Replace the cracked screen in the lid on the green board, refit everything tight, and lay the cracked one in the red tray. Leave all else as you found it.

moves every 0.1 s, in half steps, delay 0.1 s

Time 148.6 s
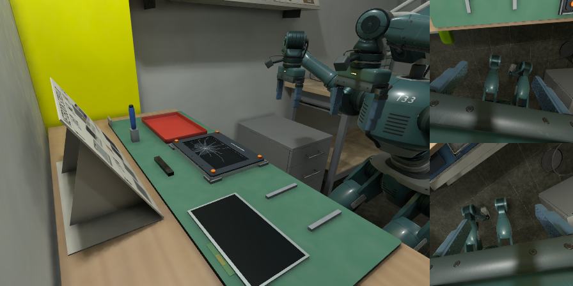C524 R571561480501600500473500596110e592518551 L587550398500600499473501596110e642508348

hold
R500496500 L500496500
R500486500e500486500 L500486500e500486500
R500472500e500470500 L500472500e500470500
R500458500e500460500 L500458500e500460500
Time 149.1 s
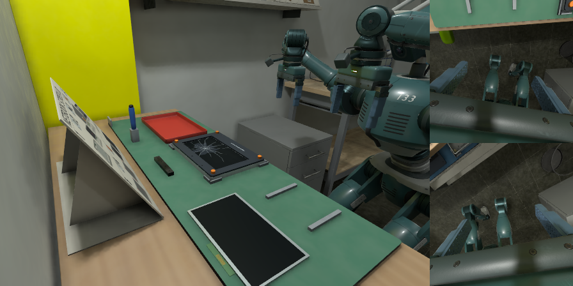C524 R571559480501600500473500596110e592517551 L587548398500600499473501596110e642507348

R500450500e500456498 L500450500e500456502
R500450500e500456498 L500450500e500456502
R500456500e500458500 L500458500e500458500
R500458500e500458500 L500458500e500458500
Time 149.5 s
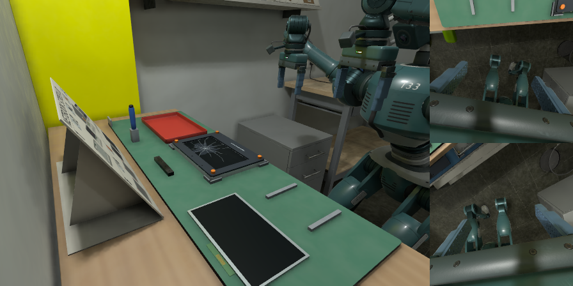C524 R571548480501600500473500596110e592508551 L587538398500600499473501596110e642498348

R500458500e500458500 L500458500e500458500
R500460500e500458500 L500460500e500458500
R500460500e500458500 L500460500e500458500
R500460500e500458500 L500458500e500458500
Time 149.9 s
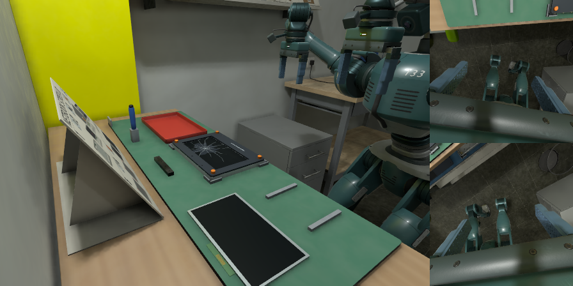C524 R571539480501600500473500596110e592498551 L587529398500600499473501596110e642489348

R500458500e500458500 L500458500e500460500
R500460500e500460500 L500460500e500460500
R500466500e500462502 L500466500e500462498
R500476500e498466502 L500476500e500466496
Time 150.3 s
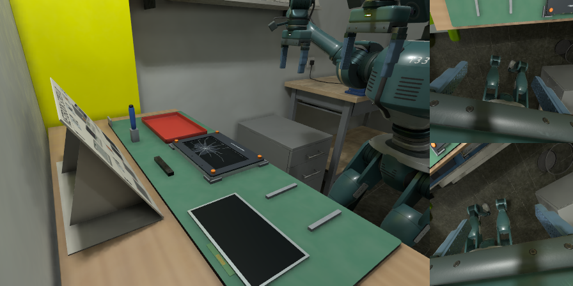C524 R571530480501600500473500596110e592487551 L587519398500600499473501596110e642478348

R500488500 L500488500
R500498500 L500498500
hold
hold
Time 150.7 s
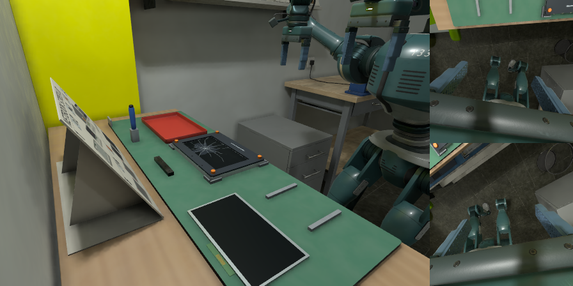C524 R571528480501600500473500596110e592485552 L587518398500600499473501596110e642476348

hold
hold
B501498501
B502495503
B504490506
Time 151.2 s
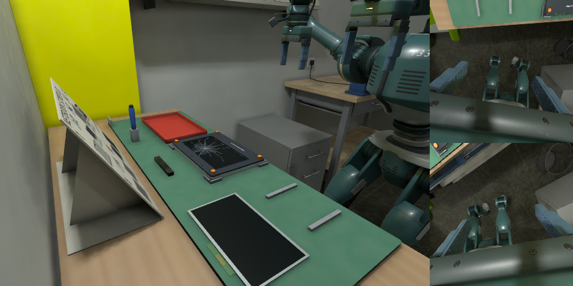C524 R570528480501600500473500596110e591485552 L587517398500600499473501596110e642476349

B506486508
B508482511
B509479513
B511475515
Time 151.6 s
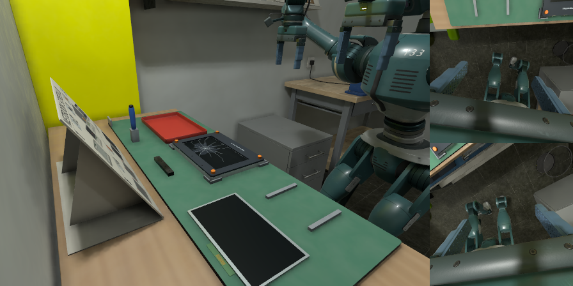C524 R566528482501600500471500596110e585485554 L584517401500600499471501596110e641476352

B512472517
B514470518
B515468520
B515465521
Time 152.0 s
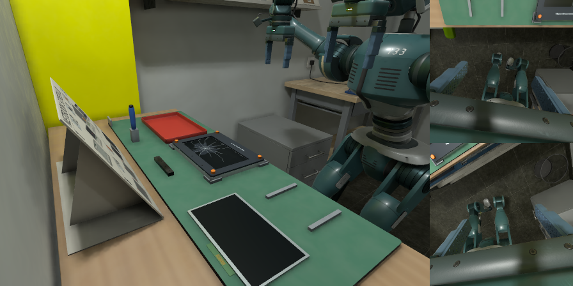C524 R557528487501600500466500594110e572485560 L579517407500600499466501594110e638476361

B516464522
B516463522
B517463523
B517462523
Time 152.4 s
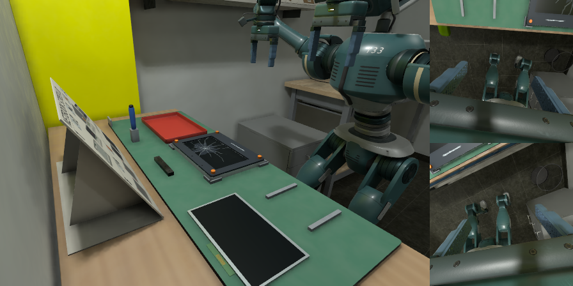C524 R544528492501600500460500592110e555485566 L572517414500600499460501592110e633476372

B517463523
B516464522
B515465521
B514467520
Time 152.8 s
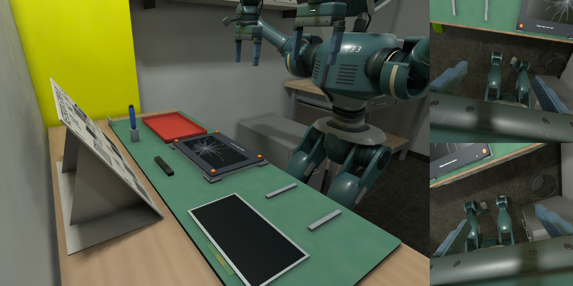C524 R530528496501600500454500589110e536485571 L563517420500600499454501589110e628476383

B514469519
B513471517
B511474515
B510478513
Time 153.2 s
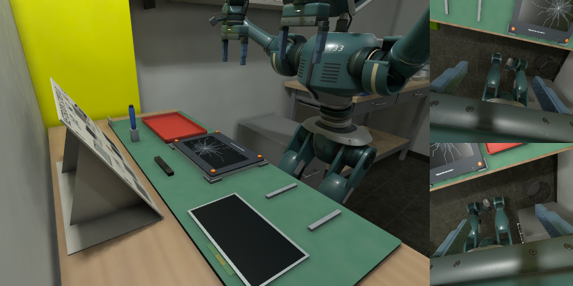C524 R517528500501600500448500586110e517485575 L555517426500600499448501586110e621476393

B508482511
B506485509
B505489507
B503493504
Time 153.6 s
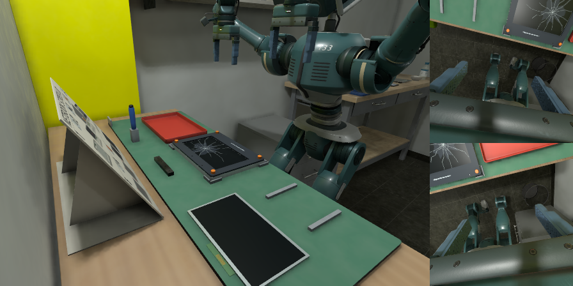C524 R511528501501600500446500584110e509485576 L551517429500600499445501584110e619476398

hold
hold
hold
hold
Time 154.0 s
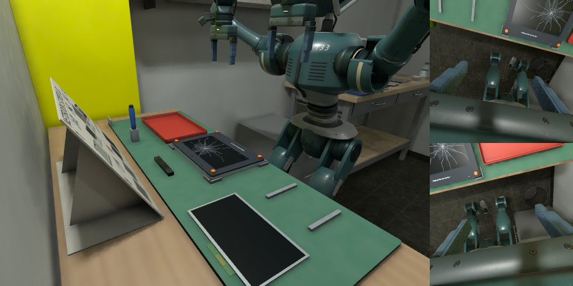C524 R510528502501600500445500584110e508485577 L550517429500600499445501584110e618475398

hold
B504500500
B516501498
B532501496
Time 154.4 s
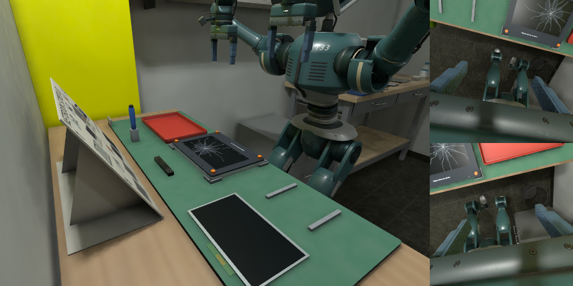C524 R510528501501600500445500584110e508485576 L550517429500600499445501584110e618476398

B545502495
B549502495
B545502496
B532501497
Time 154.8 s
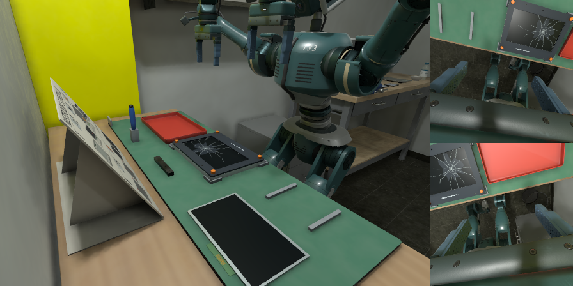C524 R493528491501600500446500584110e495485568 L532518418500600499446501584110e603476388

B515501498
hold
hold
hold
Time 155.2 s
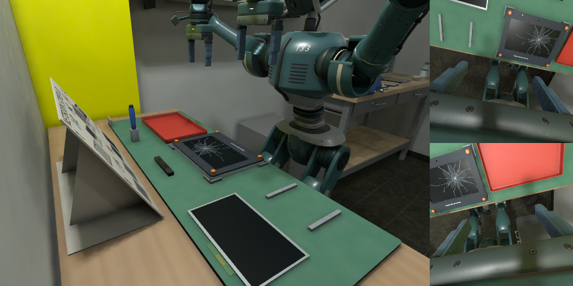C524 R489528489501600500447500585110e488485563 L528517415500600499447501585110e595475383

hold
hold
hold
R494516488500500500460 L492522508504500502460
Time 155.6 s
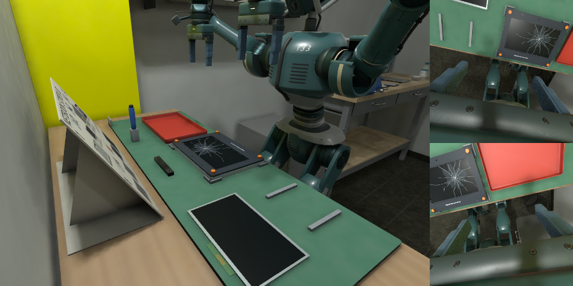C524 R489528489501600500447500585110e488485564 L528517415500600499447501585110e595475383

R485536474500500500460 L482546515506500504460
R479556463500500500460 L475568521510500506460
R476568455500500500460 L469582527514500508460e483530485
R474574451500500500460 L467590529514500510460
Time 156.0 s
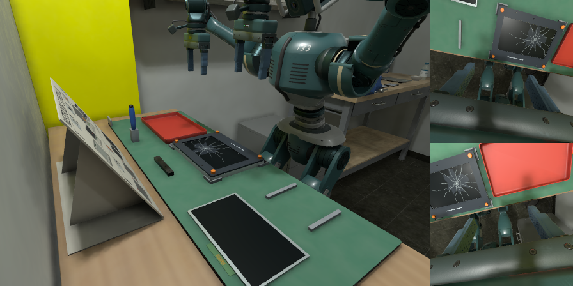C524 R486537482501600500447500585084e486487559 L523529419497600505447494585083e593479381

R472576449500500500460e480518451 L465594531514500510460
R470576447498500500460e480522449 L463594531514498510460
R470578447498500502468e480526445 L463594533516500511460
R470578447e482528443 L465594533516500511460
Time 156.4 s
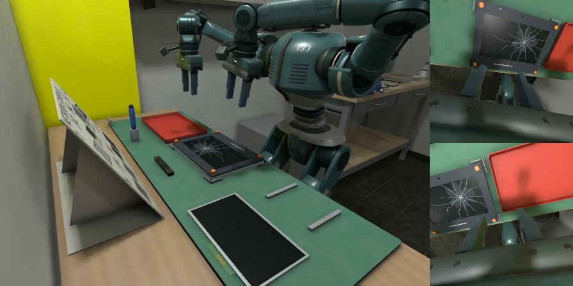C524 R480554471501600500447500585048e481491548 L516549426490598516448481583047e587487378

R470578447e486530442 L465594531514500510460
R470578447 L465594531514500510466
R470576449 L465592529514500512500
R474568453 L471584525514498510500
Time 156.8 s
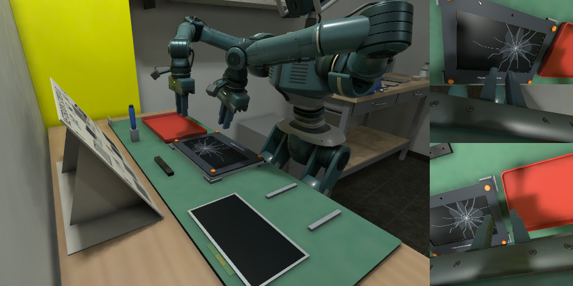C524 R473574458501600500447500585029e477501532 L507572434482594528450466580007e578501376

R479556461 L477574519512498508500e480542499
R483542471 L484558513508500508500
R487530478 L490542508506500506500
R494516488500498500500 L496530504
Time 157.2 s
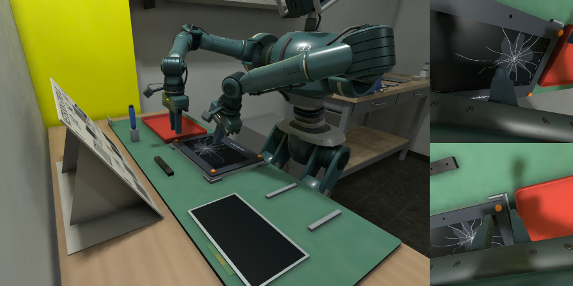C524 R470583452501600500447500585029e477506525 L504584437478591535452459577000e575508376

L500520500
hold
L500502500
hold
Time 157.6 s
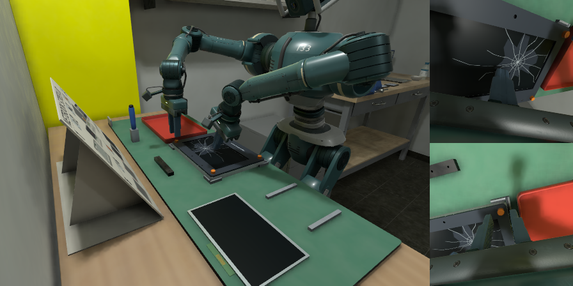C524 R469584451501600500446500584029e477507523 L504588437477591535452458577000e574511376

hold
R500512500 L502512500
R502526500 L504522502
R504534500 L504522502
R504530500 L500514502
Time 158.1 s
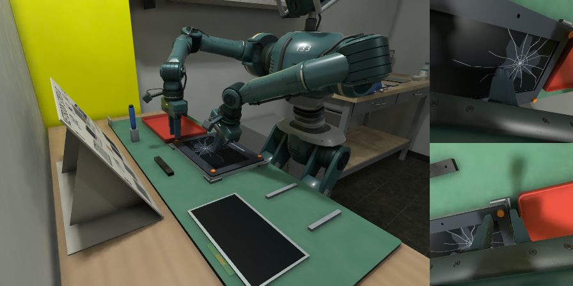C524 R469587451501600500446500584029e477509523 L504590437477591535452458577000e573512376

R502518500 L498510502
L498514502
R500502500
R500502500500500500470
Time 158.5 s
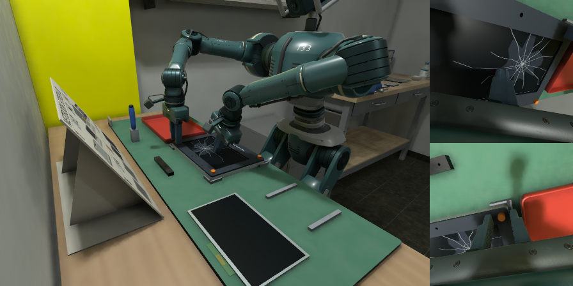C524 R470591451501600500446500584029e477511522 L504591438477591535452458577000e573513376

hold
hold
hold
hold
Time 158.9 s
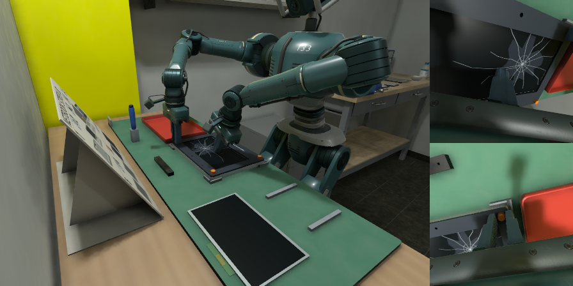C524 R470591451501600500446500584013e476511523 L504591438477591535452458577000e573513376

hold
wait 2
R498494498
R498488498
R498484500
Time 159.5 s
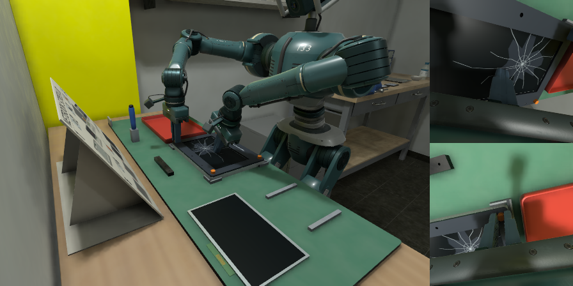C524 R470590451501600500446500584011e477511523 L504591438477591535452458577000e573513376

R498486500
R498492500
hold
hold
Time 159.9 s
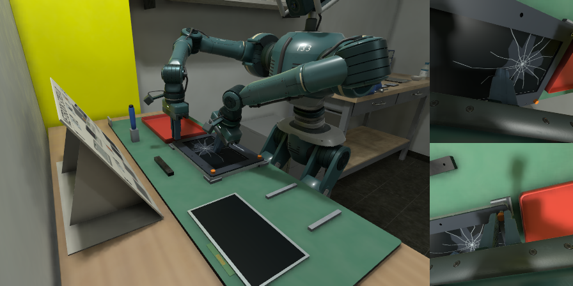C524 R470588451501600500446500584011e477509523 L504591438477591535452458577000e573513376

hold
hold
R498502500
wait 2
R482502487
R463502473
R453508466
R453518466
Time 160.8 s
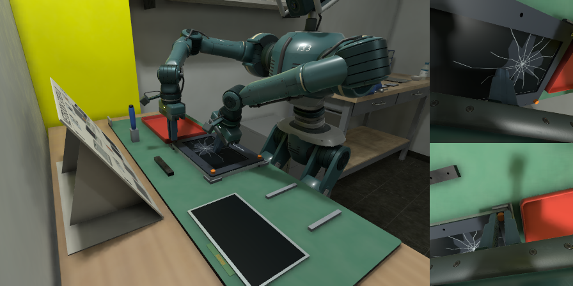C524 R465588447501600500446500584011e477512518 L504591438477591535452458577000e573513376

R465526477e507520466
R484532489e505512482
R494530496e502514496
R498526498e500516498
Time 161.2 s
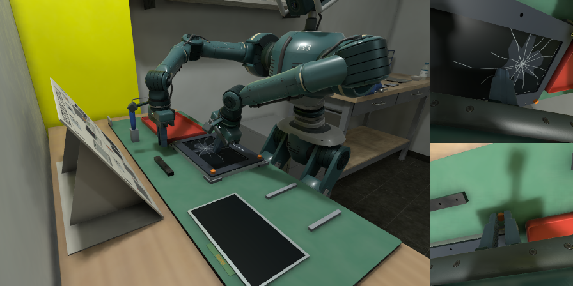C524 R460593443501600500446500584011e479515513 L504591438477591535452458577000e573513376

R498514498e500508498
hold
hold
hold
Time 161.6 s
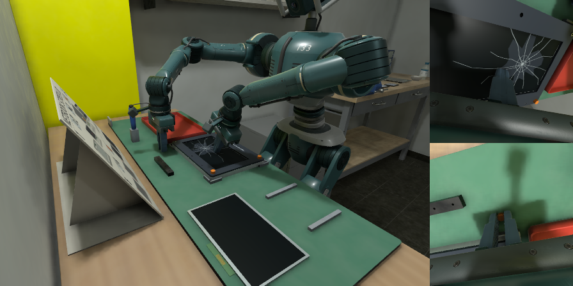C524 R460596443501600500446500584011e479517512 L504591438477591535452458577000e573513376

R498502500500500500518
hold
hold
hold
hold
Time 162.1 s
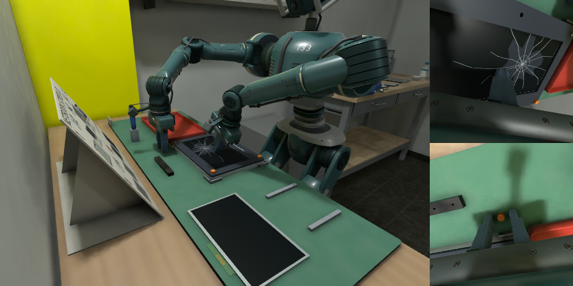C524 R460596443501600500446500584029e479517512 L504591438477591535452458577000e573513376

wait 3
R498484500
R500466502
R512460508
R527466517
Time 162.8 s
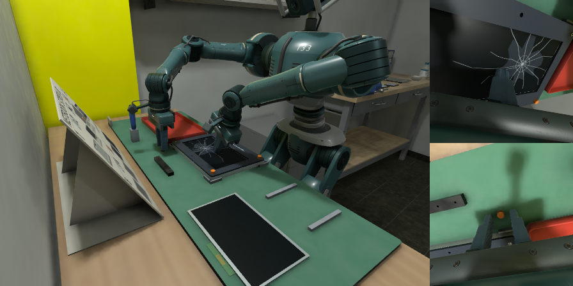C524 R460593443501600500446500584029e478515513 L504591438477591535452458577000e573513376

R547474532
R565482544e494464552
R578490551e496466554
R582494553500500498500e498470552
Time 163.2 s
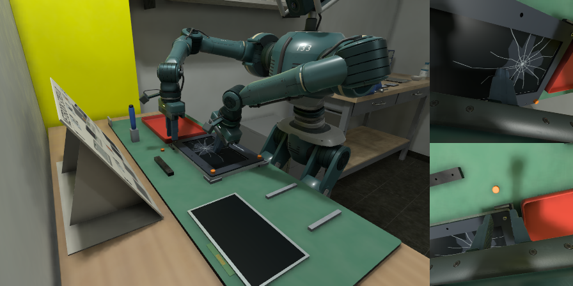C524 R469586450500600500446500584029e477508522 L504591438477591535452458577000e573513376

R584496555
R584496555
R584496555
R582498553
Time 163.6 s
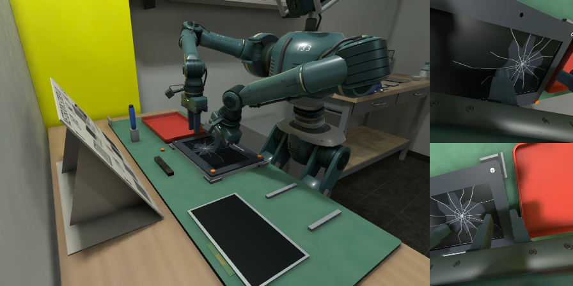C524 R487584462500600499446500584029e477503533 L504591438477591535452458577000e573513376

R572504548e503486522
R561512540
R541518529
R525526517
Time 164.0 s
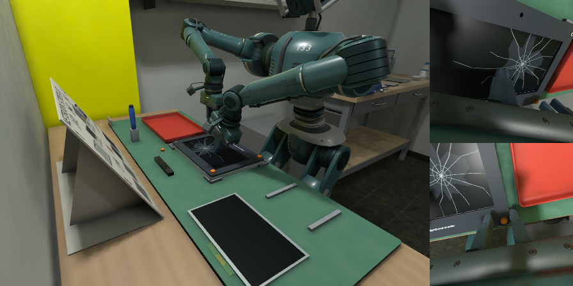C524 R505585473500600500446501584029e477500538 L504591438477591535452458577000e573513376

R510530508
R502528502
R498518498
R498506498
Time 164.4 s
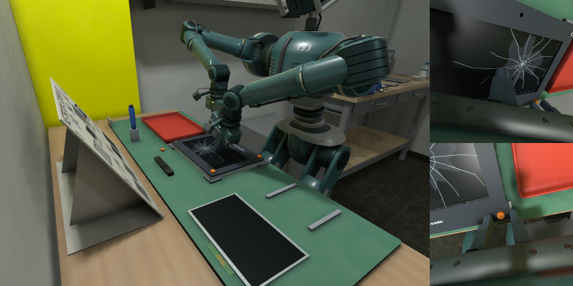C524 R507590475501600500446500584029e476503537 L504591438477591535452458577000e573513376

hold
R498500500500500498471
hold
hold
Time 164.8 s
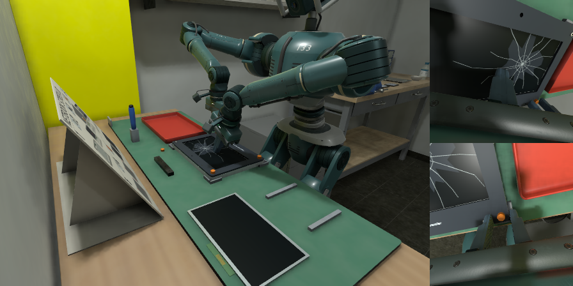C524 R507591475501600500446501584029e476503537 L504591438477591535452458577000e573513376

hold
hold
hold
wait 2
R500496500
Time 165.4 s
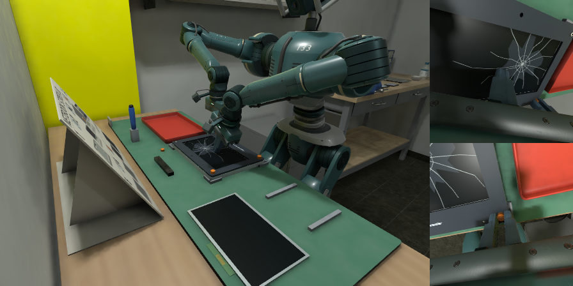C524 R507591475501600500446501584012e476503537 L504591438477591535452458577000e573513376

R500488500
R498484500
R498486498
hold
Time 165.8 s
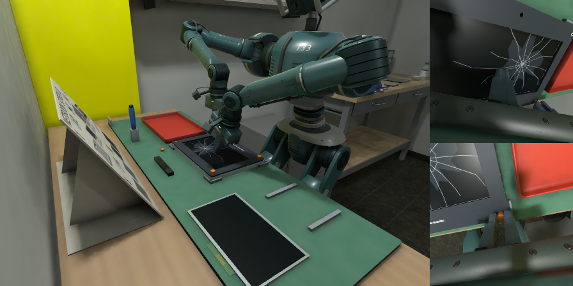C524 R507588475501600500446501584012e476502538 L504591438477591535452458577000e573513376

hold
hold
R480500489
R459500477
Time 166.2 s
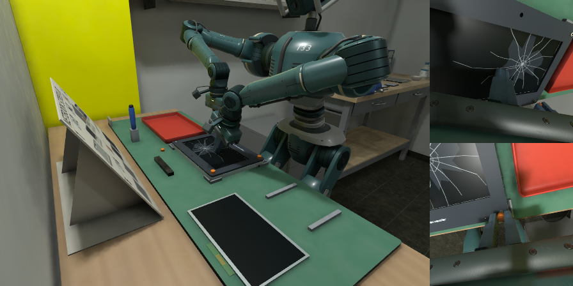C524 R505587474501600500446501584012e477502538 L504591438477591535452458577000e573513376

R439500466e500502490
R427500456e499504482
R416500451500500502500e499510474
R414502449e499512468
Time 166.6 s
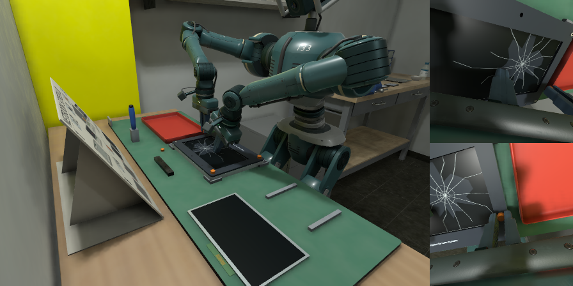C524 R490588465501600500446501584012e476504534 L504591438477591535452458577000e573513376

R414500449
R414500449
R414502451
R412502451
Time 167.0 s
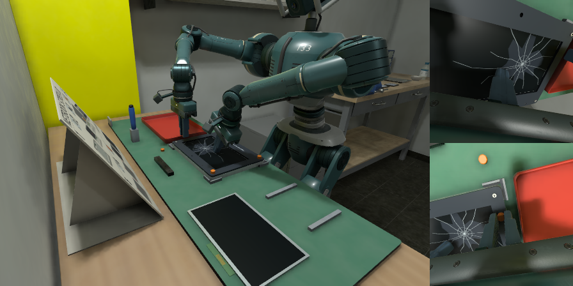C524 R474588455501600500446500584012e476507528 L504591438477591535452458577000e573513376

R412502449
R416506451
R427512456
R439518464
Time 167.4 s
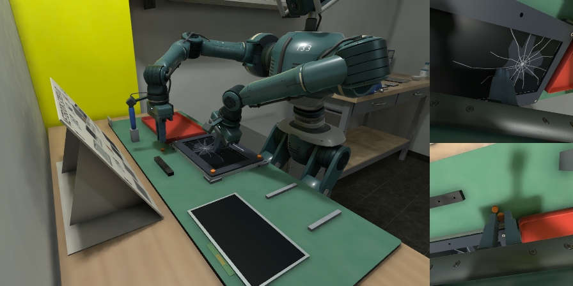C524 R455589444502600500446501584012e479515513 L504591438477591535452458577000e573513376

R457524475
R475528485
R490528492
R496524498
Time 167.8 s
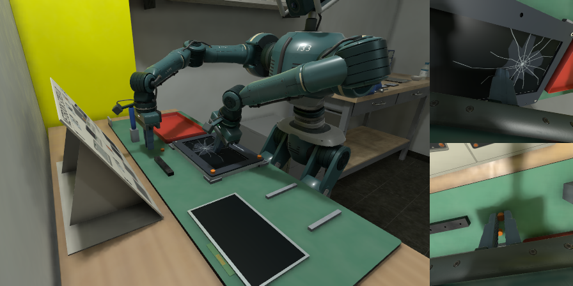C524 R449595440501600500446501584012e481521506 L504591438477591535452458577000e573513376

R498514500
hold
hold
R498502500500500500518
hold
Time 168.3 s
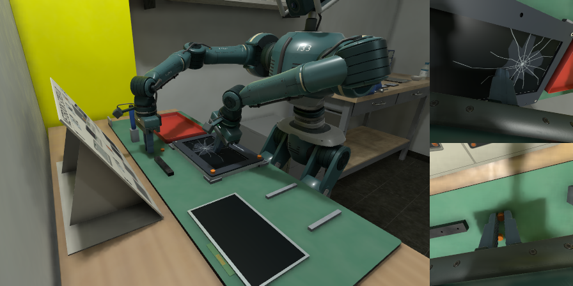C524 R449596440501600500446500584012e481522506 L504591438477591535452458577000e573513376

hold
R500502498
hold
hold
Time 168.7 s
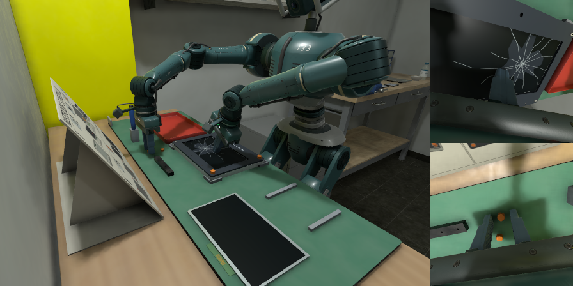C524 R449596440501600500446500584030e481522506 L504591438477591535452458577000e573513376

hold
R498484500 L500498502
R500468500500500500470 L500480498498502498530
R514460500496500498500 L498466486494502496500
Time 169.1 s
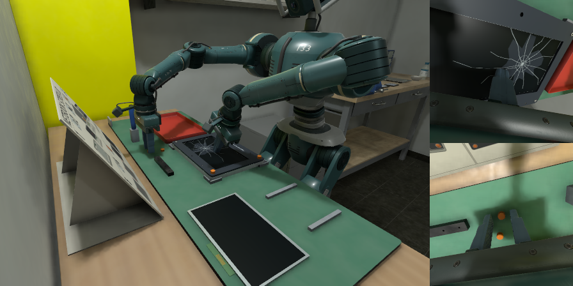C524 R449593440501600500446500584026e481520506 L504590438478591535452458577000e573512376

R532464499492500494500e491464530 L499466466488500492500
R556472498488500492500e486470547 L496476442482500489500
R578480497486500490500e484478551 L493486420477500485500
R592486497484500489500e486482551 L493494408473500483500
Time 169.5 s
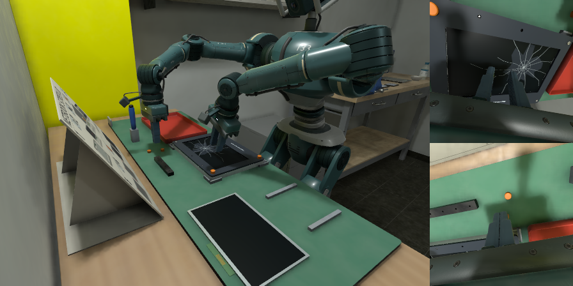C524 R458587440505600493446508584000e479515512 L503584428484595525450470581029e574508376

R598490497482500487500e490482548 L495498404473500483500
R600492497482500487500e491490544 L495500412475500485500
R600494497482500487500 L494500426478500487500
R598494497482500489500 L494500442484500491500
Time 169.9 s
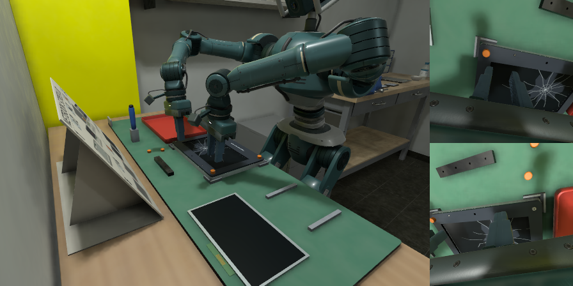C524 R479584439513597480448524582000e476511523 L502584408496600507447492585030e572505378

R596496499484500489500 L497500458488500492500
R586500497486500488500 L499502478
R572508498488500490500
R548518498490500492500
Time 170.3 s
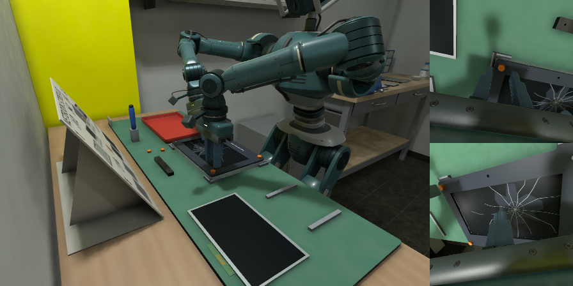C524 R500584439521592467451539578000e475512529 L501584401500600500447500585030e570504379

R528522499492500494500
R512522500e500508496 L500500500
R504518500
R500510498
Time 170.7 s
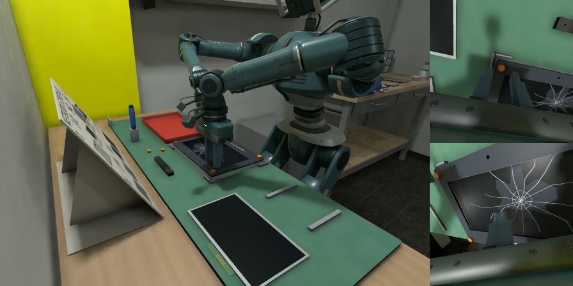C524 R504588438524590464452543576000e475514529 L502584401500600500447500585030e570504379

R500506500
hold
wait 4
R500498500
hold
